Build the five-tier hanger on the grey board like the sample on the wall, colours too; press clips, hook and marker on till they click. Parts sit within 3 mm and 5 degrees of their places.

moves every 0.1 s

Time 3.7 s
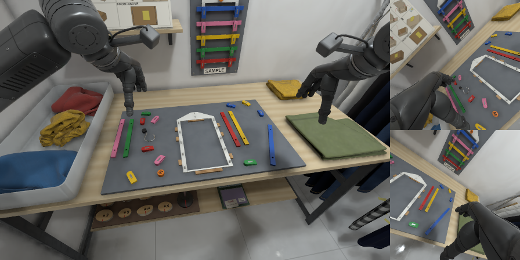C542 R574567342500600500504500600096t515488623i521606624m504606625r487607622l472604602e618567275 L460565347500600500496500400096t515512623i521394624m504394625r487393622l472396602e394550293 E502537

R499499499 L499499499
E500490
E500465
E500434
E500411
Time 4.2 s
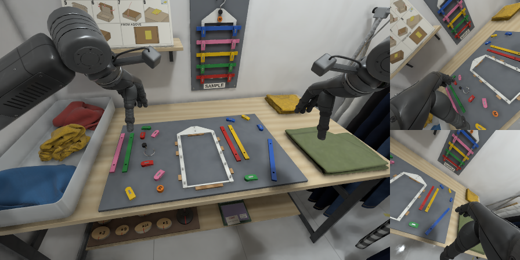C535 R574570341500600500504500600096t515488623i521606624m504606625r487607622l472604602e618570274 L460567347500600500496500400096t515512623i521394624m504394625r487393622l472396602e394553292 E502531

E500408
E500428
hold
L500499499
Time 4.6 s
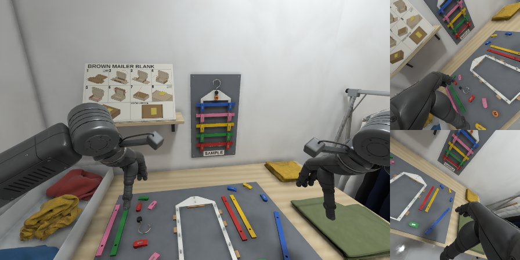C517 R574577341500600500504500600096t515488623i521606624m504606625r487607622l472604602e618577274 L460575347500600500496500400096t515512623i521394624m504394625r487393622l472396602e394560293 E502513

hold
hold
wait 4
Li501500500r500508501l500501501
Li502500500m501500500r500538496l502520507
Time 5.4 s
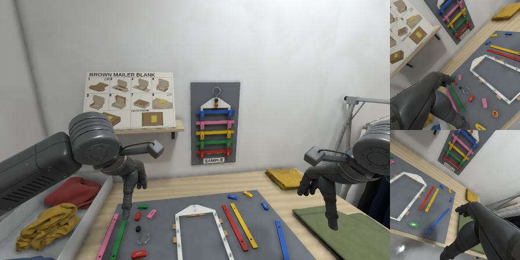C515 R574578342500600500504500600096t515488623i521606624m504606625r487607622l472604602e618578274 L460576347500600500496500400096t515512623i521394624m504394625r487395622l472396602e394561293 E502510

Lm502500500r502563471l505552498
Li502500500r502555450l507563471
Lr502528451l505543452
Lr501505472l502514460
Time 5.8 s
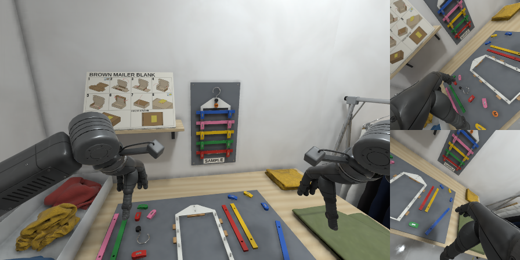C515 R574578342500600500504500600096t515488623i521606624m504606625r487607622l472604602e618578274 L460576347500600500496500400096t515512623i524395624m506394625r489460577l479462579e394561293 E502510

Ll500500482
Lr500499497
Lr500500498l501500498
Ri501500500r500492501l500499501
Ri502500500m501500500r500462496l502480507
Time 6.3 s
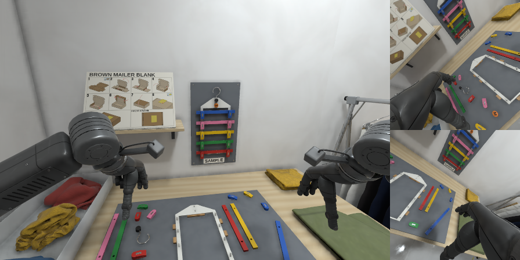C515 R574578342500600500504500600096t515488623i521606624m504606625r487605622l472604602e618578274 L460576347500600500496500400096t515512623i524395624m506394625r490460566l479461560e394561293 E502510

Rm502500500r502437471l505448498
Rm502500500r502446450l507437471
Ri501500500r502472451l505457452
Rr501495472l502486460
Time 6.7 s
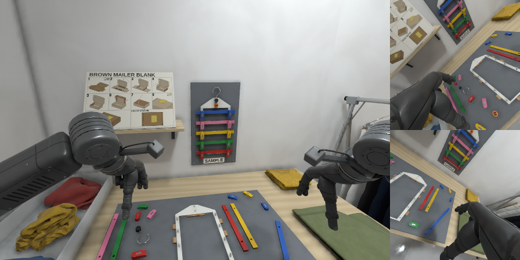C515 R574578342500600500504500600096t515488623i523606624m506606625r489540577l479538579e618578274 L460576347500600500496500400096t515512623i524395624m506394625r490460566l479461560e394561293 E502510

Rl500500482
Rr500501497
Rr500500498l501500498 B503499502
B512497508
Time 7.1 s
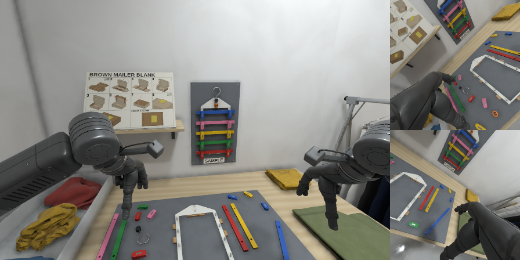C515 R574578342500600500504500600096t515488623i524605624m506606625r490541567l478539561e618578275 L460576347500600500496500400096t515512623i524395624m506394625r490460566l479461560e394561293 E502510

B525494516
B538492524
B547490529
B553489533
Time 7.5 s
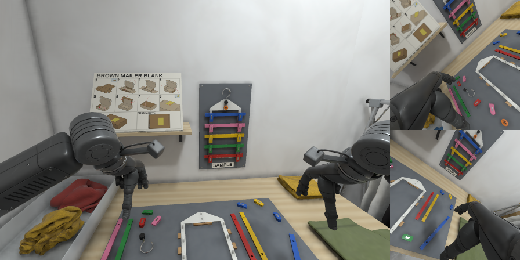C515 R574578342500600500504500600096t515488623i524605624m506606625r490540566l479539560e618578276 L460576348500600500496500400096t515512623i524395624m506394625r490460566l479461560e394562294 E502510

B554489533
B551490532
R499497496 B545491529
B535493523
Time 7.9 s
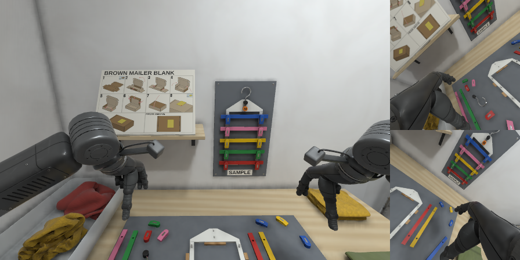C515 R574579341500600499504501600096t515488623i524605624m506606625r490540566l479539560e618578273 L460576347500600499496499400096t515512623i524395624m506394625r490460566l479461560e393561291 E502510

B524495516
B511497507
hold
hold
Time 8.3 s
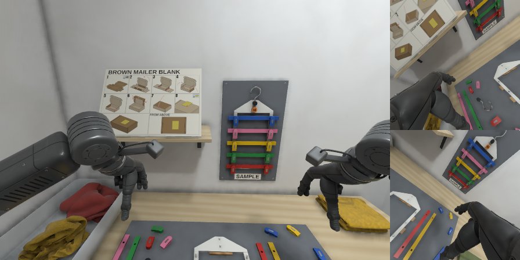C515 R574578340500600500504500600096t515488623i524605624m506606625r490540566l479539560e618578273 L460576346500600500496500400096t515512623i524395624m506394625r490460566l479461560e393561291 E502510

hold
hold
hold
hold
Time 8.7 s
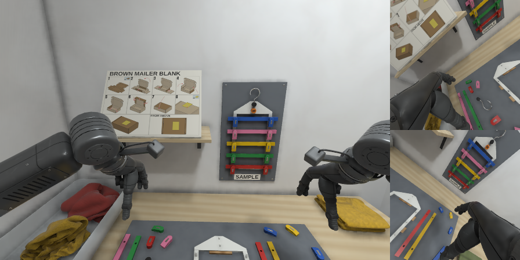C515 R574578342500600500504500600096t515488623i524605624m506606625r490540566l479539560e618578274 L460576347500600500496500400096t515512623i524395624m506394625r490460566l479461560e394561293 E502510

hold
hold
hold
hold
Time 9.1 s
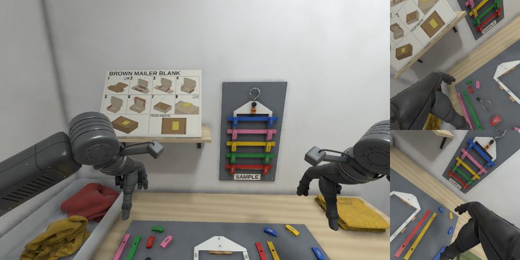C515 R574578342500600500504500600096t515488623i524605624m506606625r490540566l479539560e618578274 L460576347500600500496500400096t515512623i524395624m506394625r490460566l479461560e394561293 E502510

E500502
E497516
E493544
E487578
